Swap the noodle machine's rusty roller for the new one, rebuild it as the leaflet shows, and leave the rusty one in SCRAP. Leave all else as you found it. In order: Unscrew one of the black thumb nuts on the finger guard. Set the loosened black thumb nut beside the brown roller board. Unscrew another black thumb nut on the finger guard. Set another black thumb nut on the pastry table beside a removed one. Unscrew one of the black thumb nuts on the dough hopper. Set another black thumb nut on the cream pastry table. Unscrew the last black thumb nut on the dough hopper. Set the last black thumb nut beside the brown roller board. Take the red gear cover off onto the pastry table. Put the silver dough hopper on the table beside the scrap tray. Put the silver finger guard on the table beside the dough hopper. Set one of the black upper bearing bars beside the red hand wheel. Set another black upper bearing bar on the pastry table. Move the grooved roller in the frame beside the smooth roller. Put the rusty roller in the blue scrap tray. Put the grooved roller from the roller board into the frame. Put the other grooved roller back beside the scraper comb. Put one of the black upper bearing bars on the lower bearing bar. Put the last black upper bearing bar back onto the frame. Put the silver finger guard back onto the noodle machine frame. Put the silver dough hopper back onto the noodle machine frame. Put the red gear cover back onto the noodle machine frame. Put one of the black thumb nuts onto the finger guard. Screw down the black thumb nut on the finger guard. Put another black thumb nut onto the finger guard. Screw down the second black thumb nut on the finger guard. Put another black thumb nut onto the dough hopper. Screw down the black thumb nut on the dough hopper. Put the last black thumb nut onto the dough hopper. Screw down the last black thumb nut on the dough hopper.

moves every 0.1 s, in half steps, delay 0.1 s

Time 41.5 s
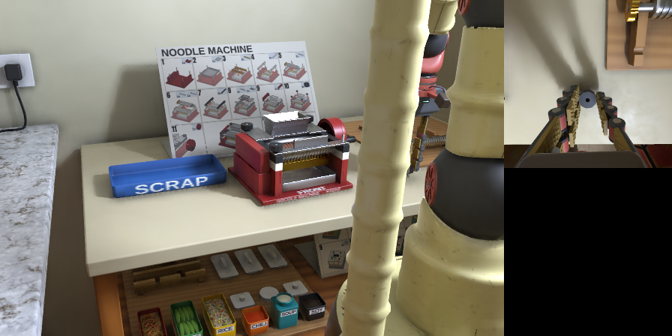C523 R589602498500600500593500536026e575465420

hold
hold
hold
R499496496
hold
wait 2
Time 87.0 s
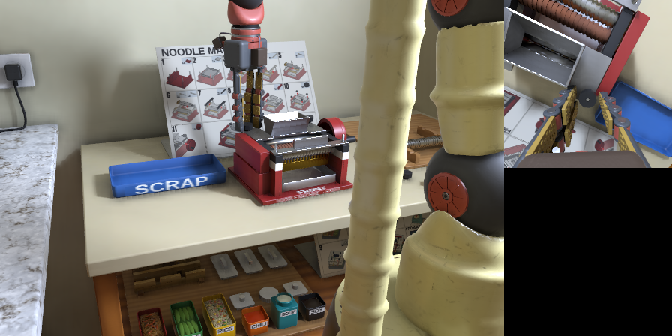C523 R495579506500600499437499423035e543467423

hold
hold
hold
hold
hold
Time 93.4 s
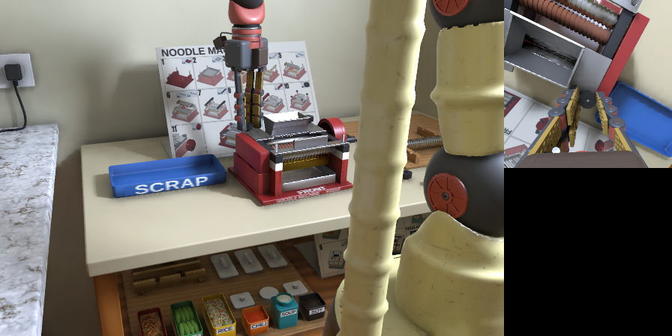C523 R495579506500600499444500417026e543467423

R503496501501382502500
R503496501501378502500
R503496501499378503500
R503496501499378503500
R503496501499378503500
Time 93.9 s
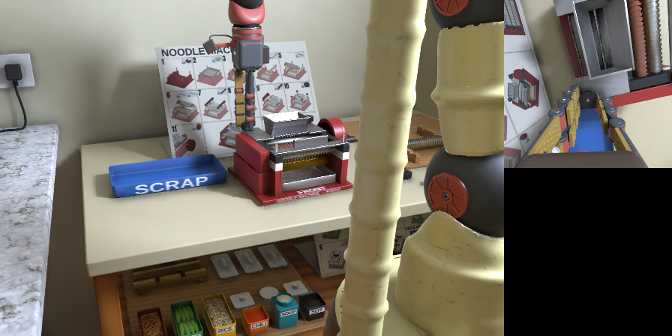C523 R496579506500600499541499409026e543467423

R503496501501378502500
R502496499501378502500
R502496499501378502500
R502496499501380502500
R502496499499380503500
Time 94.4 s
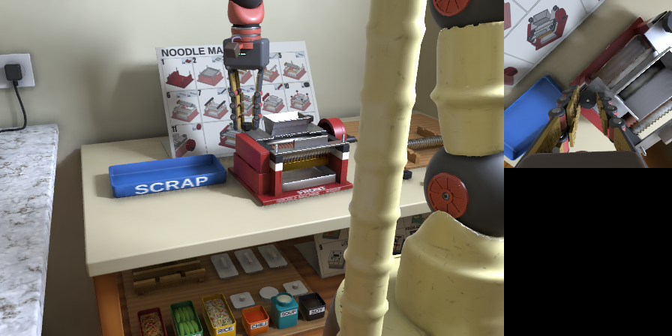C523 R496579506501600500599499489026e543467423

R504496499499380503500
R504494499499380503500
R504494499501382502500
R504494499499382503500
R504494499499380503500
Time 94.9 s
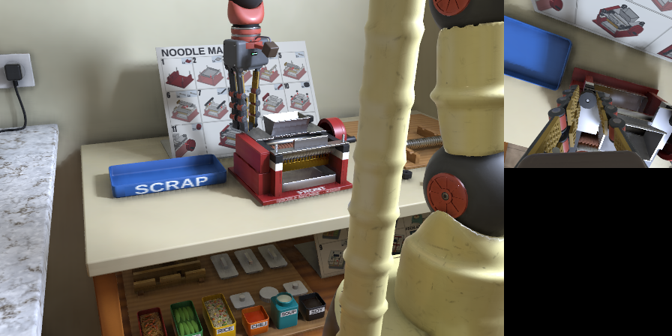C523 R495579506500600500568499573026e543467423

R504494499498380501500
R504494499500380500500
R504494499500382500515
R504494499501382502508
R504494501499388503500
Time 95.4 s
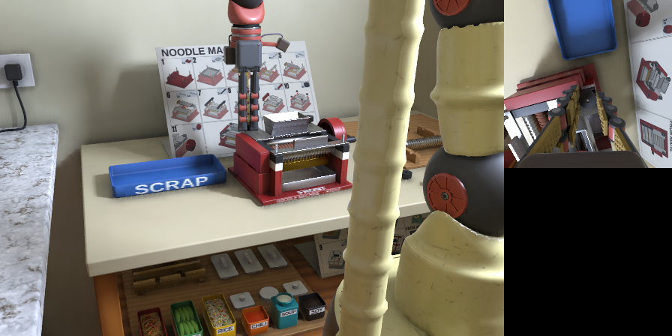C523 R495579506500600500473500596026e543467422

R504496501500426500500
R504496501500476500500
R504496499501540497500
R501498497499588498500
R501498497499614498500
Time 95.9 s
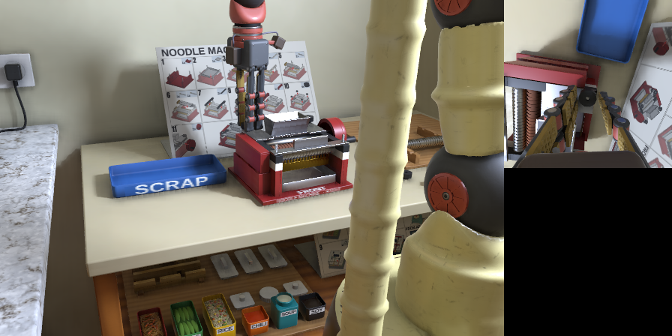C523 R496578506500600500450500587034e543467423

R502496499500620500500
R504496499502620499500
R503496497502620499500
R503498497499618498500
R502496499499618498500
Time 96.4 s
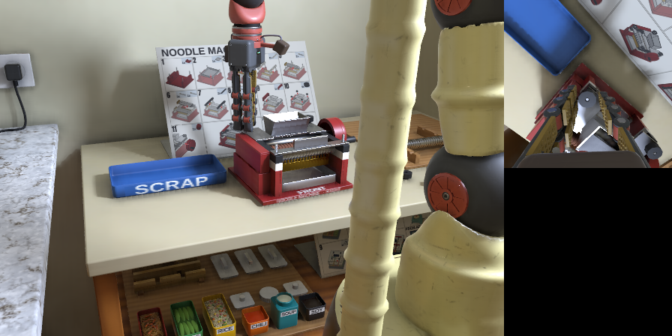C523 R496578506500600501549500587034e543466422

R502498499499620498500
R502496499502620499500
R503496497502620499500
R503496497500618500500
R503496497500618500500
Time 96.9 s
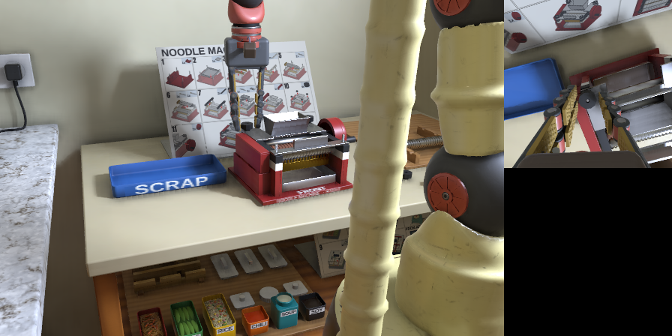C523 R496578506501600500600499503034e543467423

R503496501500618500500
R502496499500620500500
R502498499499620498500
R503498497499620498500
R504496499501618497500
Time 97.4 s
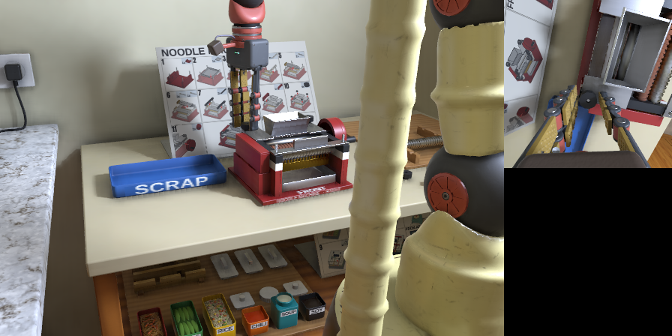C523 R496579506500600499554499416034e543467423

R504496499502618499500
R501496497502618499487
R501496497500620500500
R502496499500612500500
R504498499500574500500
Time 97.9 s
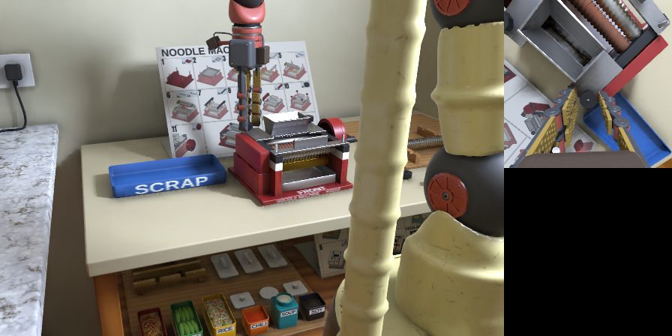C523 R495578506500600499456499410034e543467423

R504498499
hold
R502496499502500499500
hold
hold
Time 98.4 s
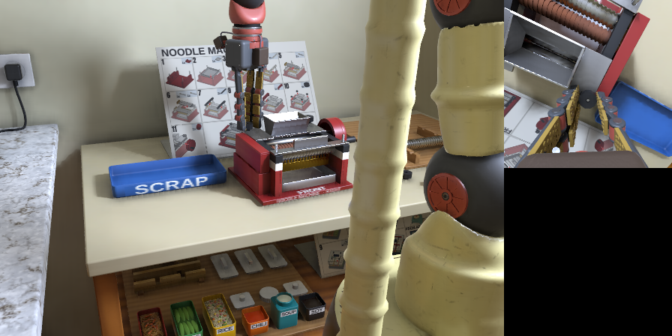C523 R495579506500600500437500423026e543467423

hold
R503494501500454500500
R503494501500408500500
R503494501501382502500
R503494501499380503500
R503494501499378503500
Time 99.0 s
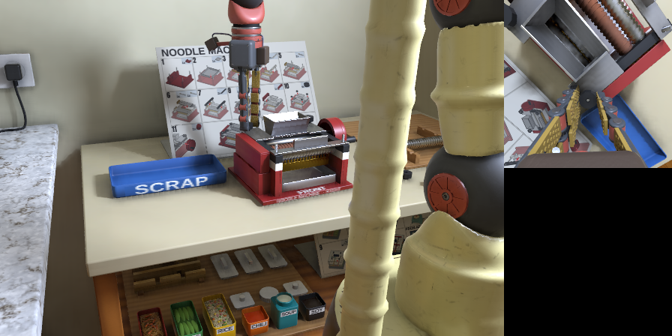C523 R495579506500600500480500402026e543467423

R503494501501378502500
R503494501501378502500
R503494501501380502500
R502494499499380503500
R504494499499378503500
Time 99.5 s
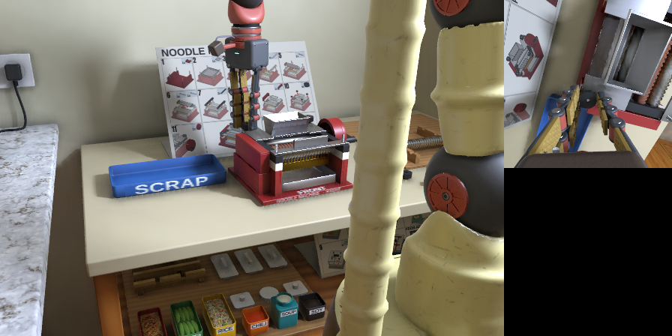C523 R495579506501600500574499433026e543467423

R504494499501378502500
R504494499501380502500
R504494499501380502500
R504494499499380503500
R504494499499380503500
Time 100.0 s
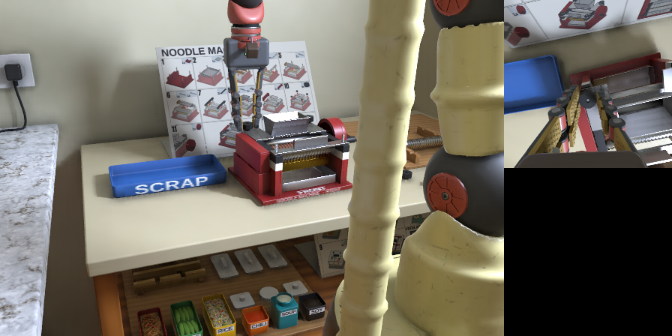C523 R495579506501600500595499530026e543467422

R504494499499382503500
R504494499498382501500
R504494499500380500500
R504494501500380500500
R504494501499380503515
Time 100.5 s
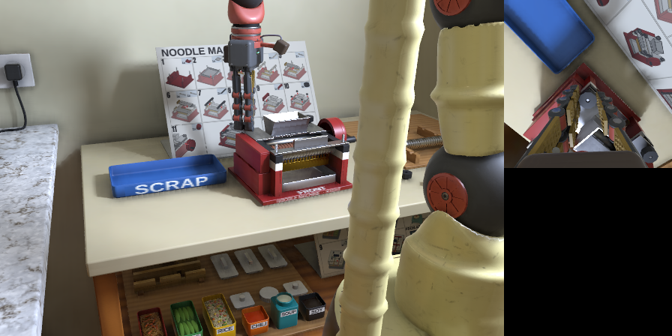C523 R495579506500600500523500597026e543467422

R504494501499382503508
R504494501500388500500
R504494501502426499500
R501496497500476500500
R501498497500542500500
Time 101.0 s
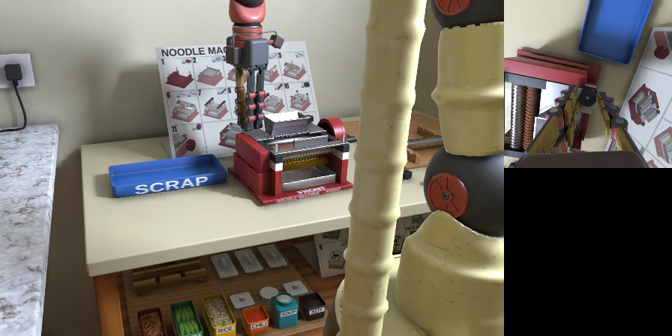C523 R496578506500600501435499576034e544466422

R501498497500588500500
R502498499499614498500
R504498499499620498500
R504498499499620498500
R503496497502620499500
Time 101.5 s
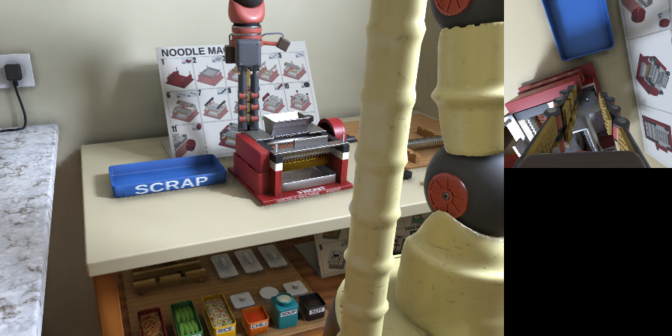C523 R496578506500600500499500600034e543467423

R503496497502620499500
R501496497502618499500
R502498499500618500500
R502496499500618500500
R504496499500620500500
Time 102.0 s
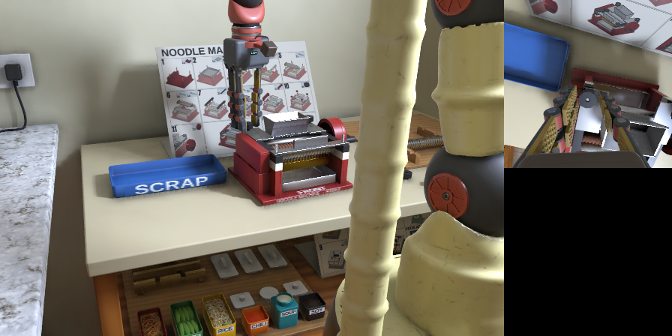C523 R495578506500600500590500543034e543467423

R504496499499620498500
R504496499499620498500
R502496499500618500500
R501496497502618499500
R503496497502620499500
